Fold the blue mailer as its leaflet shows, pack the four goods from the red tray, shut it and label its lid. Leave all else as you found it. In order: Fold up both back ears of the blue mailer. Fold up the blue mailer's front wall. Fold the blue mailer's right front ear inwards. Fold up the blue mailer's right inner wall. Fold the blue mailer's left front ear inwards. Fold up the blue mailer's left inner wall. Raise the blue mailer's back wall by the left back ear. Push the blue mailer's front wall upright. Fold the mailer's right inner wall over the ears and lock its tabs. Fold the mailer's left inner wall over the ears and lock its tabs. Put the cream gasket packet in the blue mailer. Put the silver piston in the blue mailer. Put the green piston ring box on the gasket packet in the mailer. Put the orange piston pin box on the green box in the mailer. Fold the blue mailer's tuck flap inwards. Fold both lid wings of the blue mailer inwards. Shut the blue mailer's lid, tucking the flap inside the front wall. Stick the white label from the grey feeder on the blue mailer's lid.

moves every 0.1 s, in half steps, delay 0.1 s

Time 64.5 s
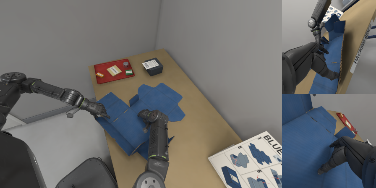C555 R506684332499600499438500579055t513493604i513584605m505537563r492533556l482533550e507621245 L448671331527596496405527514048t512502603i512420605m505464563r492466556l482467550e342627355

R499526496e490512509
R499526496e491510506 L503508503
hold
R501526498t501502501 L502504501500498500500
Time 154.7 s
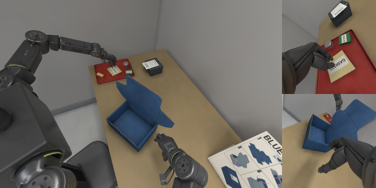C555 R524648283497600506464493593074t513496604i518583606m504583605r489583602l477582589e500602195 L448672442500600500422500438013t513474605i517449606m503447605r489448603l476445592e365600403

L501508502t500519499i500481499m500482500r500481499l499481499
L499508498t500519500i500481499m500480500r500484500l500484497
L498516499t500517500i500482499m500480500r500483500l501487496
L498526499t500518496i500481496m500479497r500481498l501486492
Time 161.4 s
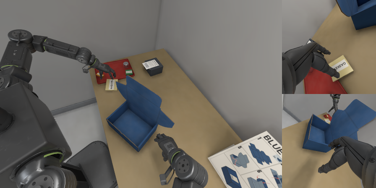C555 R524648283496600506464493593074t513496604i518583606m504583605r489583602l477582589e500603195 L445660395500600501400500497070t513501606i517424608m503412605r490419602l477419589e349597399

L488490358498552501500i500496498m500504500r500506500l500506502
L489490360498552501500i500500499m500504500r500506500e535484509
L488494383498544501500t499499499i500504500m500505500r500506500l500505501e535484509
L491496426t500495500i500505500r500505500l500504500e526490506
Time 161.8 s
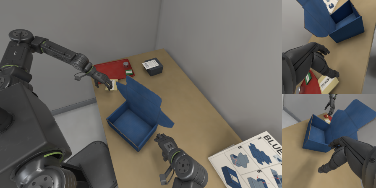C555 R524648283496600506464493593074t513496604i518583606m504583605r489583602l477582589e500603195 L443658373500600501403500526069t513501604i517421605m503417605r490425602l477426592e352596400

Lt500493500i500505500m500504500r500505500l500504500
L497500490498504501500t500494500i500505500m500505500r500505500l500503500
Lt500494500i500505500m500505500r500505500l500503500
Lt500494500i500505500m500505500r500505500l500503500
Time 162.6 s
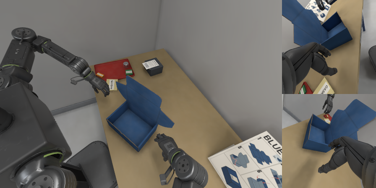C555 R524648283496600506464493593074t513496604i518583606m504583605r489583602l477582589e500603195 L443658364500600500407500537045t513489604i517433605m503429605r490437602l477434592e355595401

Lt500496500i500505500m500505500r500504500l500503500
Lt500496500i500505500m500505500r500504500l500503500
Lt500496500i500505500m500505500r500504500l500503500
Lt500496500i500505500m500505500r500504500l500504500
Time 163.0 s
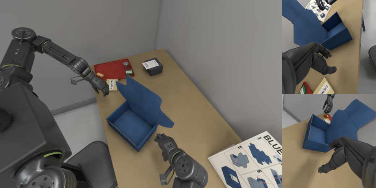C555 R524648283496600506464493593074t513496604i518583606m504583605r489583602l477582589e500603195 L443658364500600500407500537035t513484604i517439605m503435605r490442602l477438592e355595401

Lt500496500i500505500m500505500r500504500l500504500
Lt500496500i500505500m500505500r500504500l500505500
Lt500496500i500505500m500505500r500504500l500505500
Lt500496500i500505500m500505500r500504500l500506500
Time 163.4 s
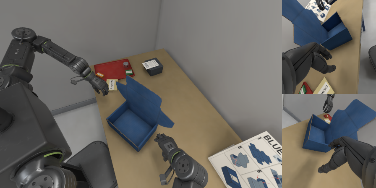C555 R524648283496600506464493593074t513496604i518583606m504583605r489583602l477582589e500603195 L443658364500600500407500537024t513480604i517445605m503441605r490447602l477443592e355595401

Lt500496500i500505500m500506500r500504500l500506500
Lt499496500i500505500m500506500r500504500l500506500
Lt499496500i500505500m500506500r500504500l500506500
Lt500496500i500506500m500506500r500505500l500506500
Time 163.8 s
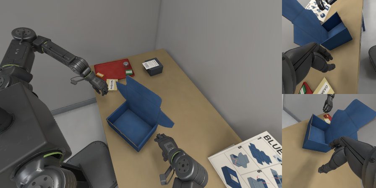C555 R524648283496600506464493593074t513496604i518583606m504583605r489583602l477582589e500603195 L443658364500600500407500537014t513476604i517451606m503447606r490452602l477450592e355595401

Lt500495500i500506500m500506500r500505500
Lt500495500m500506500
L498498501t500499500i500499500m500499500r499496500l500498500
L490500519502518499500t500506500i500488500m500490500r500491500l499488500
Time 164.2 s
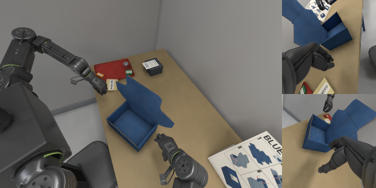C555 R524648283496600506464493593074t513496604i518583606m504583605r489583602l477582589e500603195 L443658364500600500407500537002t513470604i517457606m503454606r490457602l477455592e355595401

L483500546502538499500t500513500i500483500m500484500r500480501l500485500
L489506577504526499500t500517500i500481500m500483499r500479500l500481500
L505512600506492498500t500519500i500483500m500483500r500479500l499482500
L520520617510456497500t500519500i500480500m500483500r500485500l500481498
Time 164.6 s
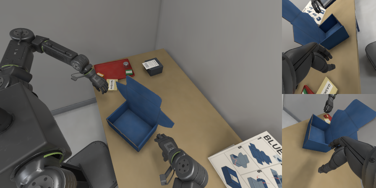C555 R524648282496600506464493593074t513496604i518583606m504583605r489583602l477582589e500603195 L441658370500600501413500549025t513480605i517443606m503441606r490441603l476441592e352596400

L528526623514438496500t500519500i500479500m500482501r500482500l500484497
L531528626514432496500t500518499i500480499m500480500r500482500l501487495e514500505
L530528624513430495500t500517496i500481495m500482497r500484498l501484491e522500507
L523534597511444495500t500514495i500487495m500485496r500486496
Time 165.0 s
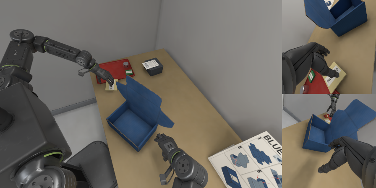C555 R524648283497600506464493593074t513496604i518583606m504583605r489583602l477582589e500603195 L445662389500600507403498523072t512503605i517418606m503419606r490418603l476419590e352597400

L514542562509464496500i500492496l500489493
L507548527i500495497
L503548510
L501534502502498499500i500497498
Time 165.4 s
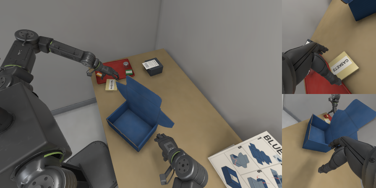C555 R524648283497600506464493593074t513496604i518583606m504583605r489583602l477582589e500603195 L448669403500599511400500499081t512516600i517408603m503405602r489405599l477408583e355598401

hold
L498506499
hold
hold
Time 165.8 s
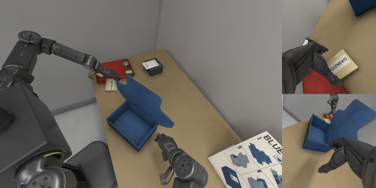C555 R524648283497600506464493593074t513496604i518583606m504583605r489583602l477582589e500603195 L448673403500599512400500498081t512517600i517408603m503405602r489405599l477407582e357600402

L498518499
L498538499500498500500
L498550499
L498550499
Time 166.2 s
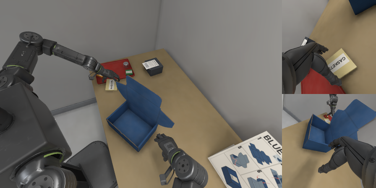C555 R524648283497600506464493593074t513496604i518583606m504583605r489583602l477582589e500603195 L448677403499599512400500497081t512517600i517408603m503405602r489404599l477407582e357601402

L498540499
L498532499
L498526499
L498524499
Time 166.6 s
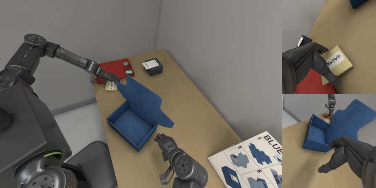C555 R524648283496600506464493593074t513496604i518583606m504583605r489583602l477582589e500603195 L448684403499599512400500497081t512517600i517408603m503405602r489404599l477407582e359604402

L498516499
hold
hold
Li501496498
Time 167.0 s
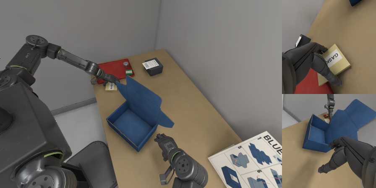C555 R524648283496600506464493593074t513496604i518583606m504583605r489583602l477582589e500603195 L448686403499599512400500497081t512517600i518408603m503405602r489404599l477407582e360606402

Li501495497
Li501496497
Li500497498
L498500501i500498498
Li500498498
hold
Li500496497
Li500496497
Li500495496
Li500496497
Li500498498
Lt500494503i500509503m500505503r500505503l500508505
hold
Lm500506502r500505503
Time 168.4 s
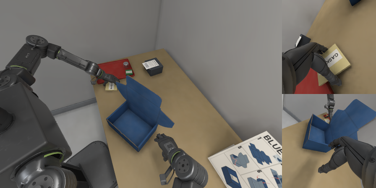C555 R524648283496600506464493593074t513496604i518583606m504583605r489583602l477582589e500603195 L448686403499599512400500497081t512516600i517409603m503405603r489405599l477409583e360606402

Lt500499500i501499500m500506501r500506501l500504502
L498502501t501500500m500506501r500506500l500505502
Ll500505502
Lm500506501r500505500l499505502
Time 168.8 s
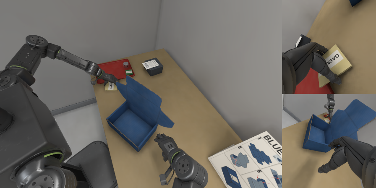C555 R524648282496600506464493593074t513496604i518583606m504583605r489583602l477582589e500603195 L448686403500599512400500497081t512514601i517413605m503411605r490413602l477420590e360606402

Lr500505500l499505501
Lm500505500r500505500l499505500
Lt499500500m500505500r500505500
L496502499498498501500m500505500r500499500
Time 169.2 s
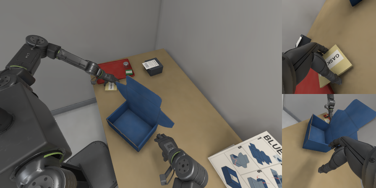C555 R524648282496600506464493593074t513496604i518583606m504583605r489583602l477582589e500603195 L448686403500599512400500497081t514516601i518412605m503414605r490418602l477427592e360606402

Lm500505500r500499500l500504500
Lm500506500l500506500
Lm500501500l500507500
Lt500491503i500503501m500501500r500501500l500490498
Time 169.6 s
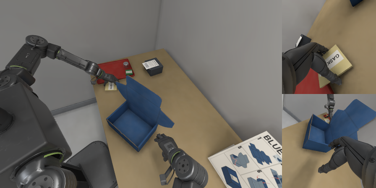C555 R524648282496600506464493593074t513496604i518583606m504583605r489583602l477582589e500603195 L448686403500599512400501496081t513516601i518412605m503419605r489418602l477430591e360606402

Lt500484505i499506502m500502501r500502500
Lt501480505i499508502m501505500r500503501l500488498
L498502501t500483504m501507501r500504501
Lt500485503
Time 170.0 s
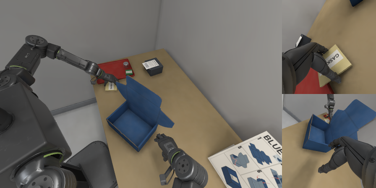C555 R524648282497600506464493593074t513496604i518583606m504583605r489583602l477582589e500603195 L448686403500599511400500496081t513511603i517414605m503417605r489417602l477419589e360606402

Lm500508500l500501500
hold
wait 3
L498498501
L498492501e502488501
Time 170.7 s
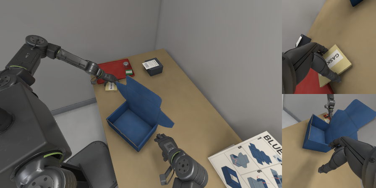C555 R524648282496600506464493593074t513496604i518583606m504583605r489583602l477582589e500603195 L448686403500599511400500496081t513511603i517415605m503418605r489418602l477420589e360606402

L498484501
L498476499t498487503i501505501
L498468499
L498454499
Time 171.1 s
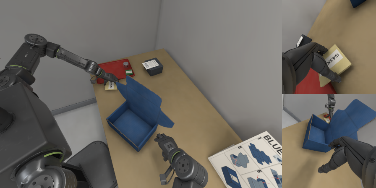C555 R524648283496600506464493593074t513496604i518583606m504583605r489583602l477582589e500603195 L448683403500599511400500496081t513511603i518416606m503418605r489418602l477420589e360604402

L498442499
L499434498
L499444498
L498464499
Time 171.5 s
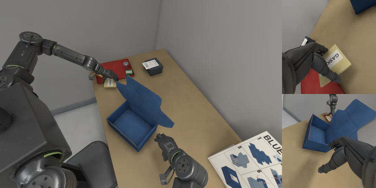C555 R524648283496600506464493593074t513496604i518583606m504583605r489583602l477582589e500603195 L448674403500599511400500496081t513512603i518416606m503418605r489418602l477420589e357601402

L498484499
hold
hold
hold
L496464486500506500500
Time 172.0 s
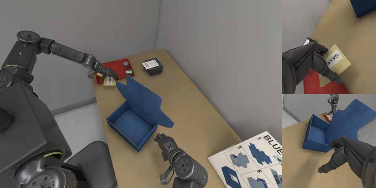C555 R524648283496600506464493593074t513496604i518583606m504583605r489583602l477582589e500603195 L448671403500599511400500496081t513512603i518416606m503418605r489418602l477420589e356599401

L492432469498514501500
L484426432496528501500e477474491
L476446399495542503500
L471468373493554504500
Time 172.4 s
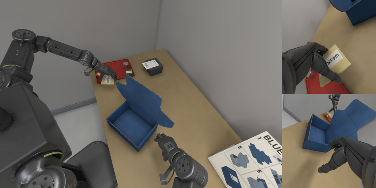C555 R524648283496600506464493593074t513496604i518583606m504583605r489583602l477582589e500603195 L447662397500599510400500505081t513512603i518416606m503418605r489418602l477420589e353597400

L469476363491558504500
L470478361490560503500
L474478362490558503500
L501484369492548502500e557478512
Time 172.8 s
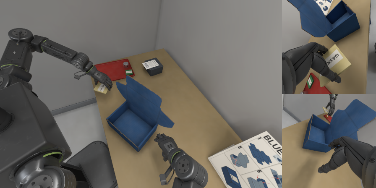C555 R524648283496600506464493593074t513496604i518583606m504583605r489583602l477582589e500602195 L442658375501600507407499537081t513512603i518416606m503418605r489418602l477420589e351595400

L535488379492536502500e603468517
L571494391495522503500
L595498397497514503500
L606500400496510501500
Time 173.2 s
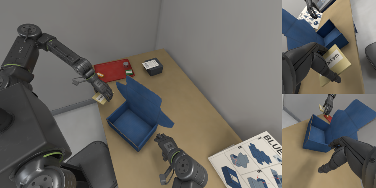C555 R524648283497600506464493593074t513496604i518583606m504583605r489583602l477582589e500603195 L448656356500600503416498554081t513512603i518416606m503418605r489418602l477420589e364591402

L610498399498508499500
L610498399497508497500e661494468
L610498399497508497500t499488503e656496455
L611498401497508497500e645500446
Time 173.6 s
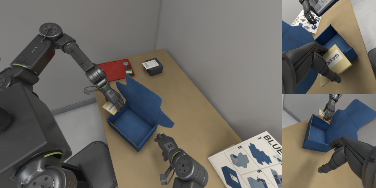C555 R524648283497600506464493593074t513496604i518583606m504583605r489583602l477582589e500603195 L467657340499600502419498559081t513512603i518416606m503418605r489418602l477420589e392589400

L611498401498508499500e638506435
L611498401498506499500e628512428
L607500404498506499500e618518422
L589506419497506497500e592522433
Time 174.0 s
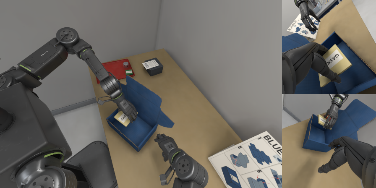C555 R525648282496600506464493593074t513496604i518583606m504583605r489583602l477582589e500603195 L485657324499600501422498562081t513512603i518416606m503418605r489418602l477420589e415589390

L567516439
L537536466
L516558483
L503580495
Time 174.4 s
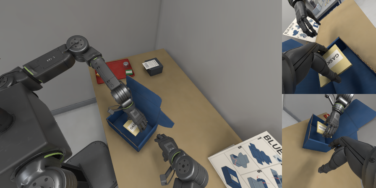C555 R525648282496600506464493593074t513496604i518583606m504583605r489583602l477582589e500602195 L496660314499600501423499564081t513512603i518416606m503418605r489418602l477420589e428592381

L500592500e514554490
L498596501
L498590501
L498570499500500500500
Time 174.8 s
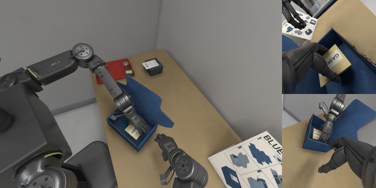C555 R524648282496600506464493593074t513496604i518583606m504583605r489583602l477582589e500603195 L496675314500600500423500564081t513512603i518416606m503418605r489418602l477420589e431601379

L496550499
L498534499
L496528501
hold
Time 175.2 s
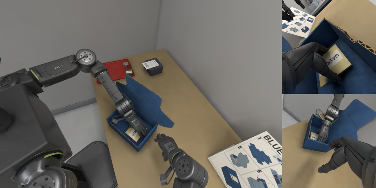C555 R524648282496600506464493593074t513496604i518583606m504583605r489583602l477582589e500603195 L496684314500600500423500564081t513512603i518416606m503418605r489418602l477420589e432608378

L498510501
Li500503501m500505501r501503500
hold
hold
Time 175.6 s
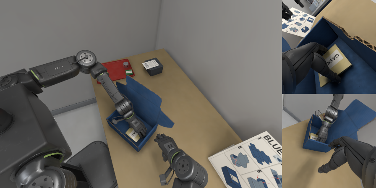C555 R524648282497600506464493593074t513496604i518583606m504583605r489583602l477582589e500603195 L496685314501600500423501564081t513512602i518416606m503418604r490418602l477420589e431609377

Lt499491502i500503501m500504501l500501501
L496506501t500497501i500501500m500501500r500501500l500500501
Lt500501500i500499500m500499500r500499500l500499500
Lt500501499m500498500r500498500
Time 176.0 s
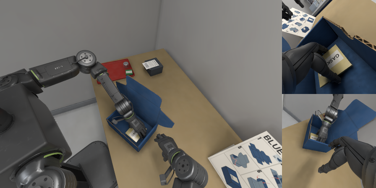C555 R524648282496600506464493593074t513496604i518583606m504583605r489583602l477582589e500603195 L496685314501600500423501564081t513513602i518415606m503418604r490418602l477420590e431609378

Lt500501499i500498500m500498501r500498500l500497499
Lt500502499i500498500m500497501r500497500l500497498
Lt499505497i500493497m500491501r500494500l500494497
Lt500505497i500491496m500485498r500489497l500494497
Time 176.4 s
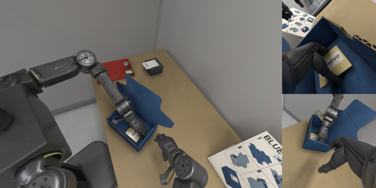C555 R524648282497600506464493593074t513496604i518583606m504583605r489583602l477582589e500603195 L496685314501600500423501564081t513516601i518414605m503418604r490415602l477419589e431610378

Lt500501498i500491495m500482497l500493496
Lt502498501i500496498m500484496l500493496
Lt502496502i500499499m500490497
Lt500497502m500496499
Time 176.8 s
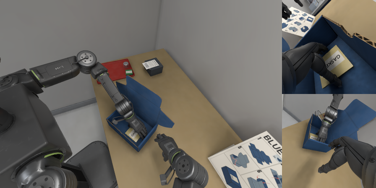C555 R525648282496600506464493593074t513496604i518583606m504583605r489583602l477582589e500603195 L496686314500600500423500564081t513518599i518405601m503400601r490405599l477411585e431610377

Lt501499501m500502501
Lt500499500i500502501m500505501l499498498
Lt499489503i499508503m500511503
Lt499480504i499511504m500512503
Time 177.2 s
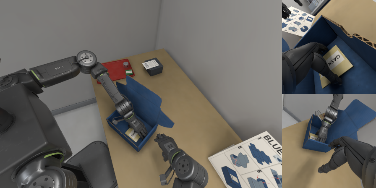C555 R524648282496600506464493593074t513496604i518583606m504583605r489583602l477582589e500603195 L496686314500600500423500564081t514516601i518406601m503401601r490405599l477409584e432610377

Lt499501500i500499500m500504502l499497498
Lt499508498i500494498m500502501
Lt499511496i500493497
Lt500506497i500497498l500499499
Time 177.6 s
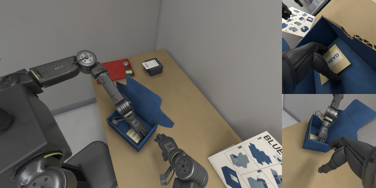C555 R524648282496600506464493593074t513496604i518583606m504583605r489583602l477582589e500603195 L496686314500600500423500564081t513513602i518407602m503406603r490405599l476407582e432609377

L498500501t500501499i500500499
L498494501i500501500l500501500
L498484501t500499501
L498470501i500500501
